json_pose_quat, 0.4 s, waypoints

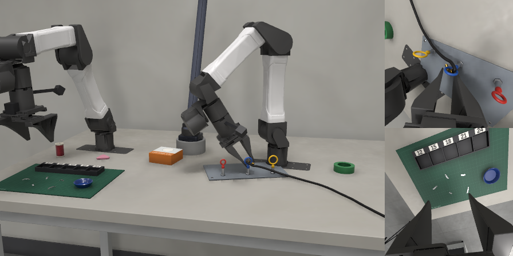R 399 -297 127, -5 2 -100, 2 100 2, 75. L 178 234 40, -21 47 -86, 40 -76 -52, 22. Camera 1313 450 403, -92 -31 -22, -32 95 -1
{"right": {"position": [0.399, -0.297, 0.127], "rotation": [0.025, -0.008, -1.000, -0.008], "gripper": 0.075}, "left": {"position": [0.178, 0.234, 0.040], "rotation": [0.264, -0.936, -0.225, 0.049], "gripper": 0.022}}

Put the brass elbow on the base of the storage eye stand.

{"left": {"position": [0.179, 0.235, 0.040], "rotation": [0.263, -0.936, -0.228, 0.048], "gripper": 0.014}}
